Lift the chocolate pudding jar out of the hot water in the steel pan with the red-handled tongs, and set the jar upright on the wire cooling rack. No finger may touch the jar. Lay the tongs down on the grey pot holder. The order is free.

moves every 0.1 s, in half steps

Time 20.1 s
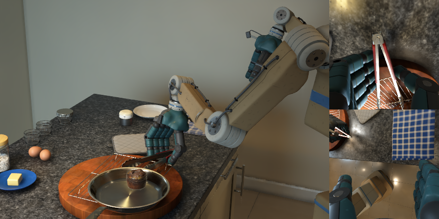C521 R600660754462591482528530591157t500404681i543593684m514593684r486593684l457593684e675633708 L508713678480596482566500425044t500538681i543468684m514468684r486468684l457468684e555658614

Li500505500m500505500
Li500505500m500505500
hold
Li500506500m500506500r500499500
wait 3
Lt500495499i500503499m500503499r500503499l500503499
Lt500485496i500507498m500507498r500507498l500507498
Lt500476492i500511497m500511497r500511497l500511497
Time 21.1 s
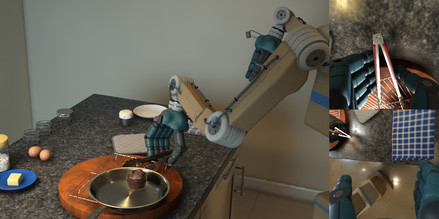C521 R600660754462591482528530591157t500404681i543593684m514593684r486593684l457593684e675633708 L508713678480596482566500425040t500536680i543470683m514470683r486470683l457470683e555658614

Lt500475491i500511497m500511497r500511497l500511497
Lt500479493i500511498m500511498r500511498l500510498
Lt500484495i500509498m500511497r500510498l500509498
Lt500489498i500508499m500510498r500510498l500508499
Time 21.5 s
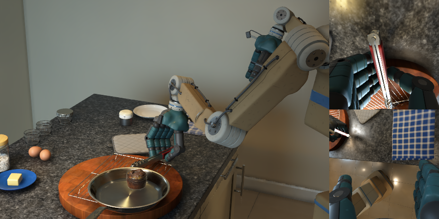C521 R600660754462591482528530591157t500404681i543593684m514593684r486593684l457593684e675633708 L508713678480596482566500425011t500518674i543481681m514481681r486481681l457481681e555658614

Lt500491499i500507499m500510498r500509498l500507499
Lt500490498i500508499m500510498r500509498l500507499
Lt500488496i500508498m500510497r500509497l500507498
Lt500486495i500508498m500510497r500509497l500508498
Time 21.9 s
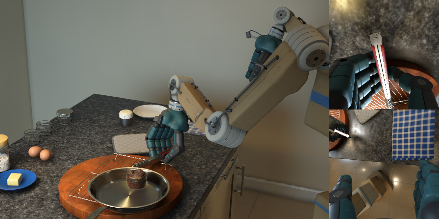C521 R600660754462591482528530591157t500404681i543593684m514593684r486593684l457593684e675633708 L508713678480596482566500425010t500519677i543483682m514483682r486483682l457483682e555658614

L504494499r500509497
L506480499504500497500t500486495
L508462497507500495500
L509444494509498492500
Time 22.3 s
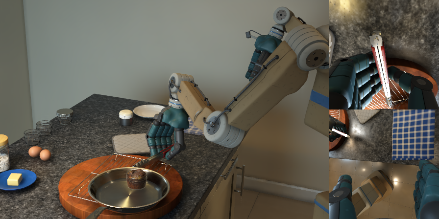C521 R600660754462591482528530591157t500404681i543593684m514593684r486593684l457593684e675633708 L508710678481597484566501425010t500519677i543484682m514484682r486484682l457484682e553657612

L513434492509498492500
L514430489511498490500
L517434483512498488500
L518440473514496488500t500486496i500508498m500509497r500509497l500508498
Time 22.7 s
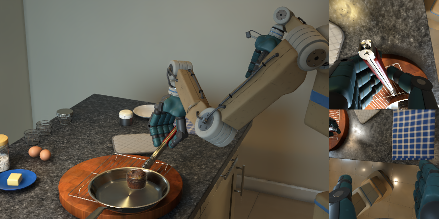C521 R600660754462591482528530591157t500404681i543593684m514593684r486593684l457593684e675633708 L511697676488599492567503426009t500518677i543484682m514484682r486484682l457484682e545652605

L520446462514496488500
L521454454514496486500
L522466452514498486500t500485495i500508497m500510497r500510496l500508497
L519484458510498488500m500509497r500511496
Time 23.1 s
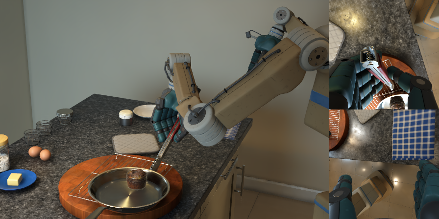C521 R600660754462591482528530591157t500404681i543593684m514593684r486593684l457593684e675633708 L515688668497600503569505428009t500519678i543485682m514485682r486485682l457485682e536643587

L515502471507498491500
L510512484t500482493i500508497l500508497
L505512495
hold
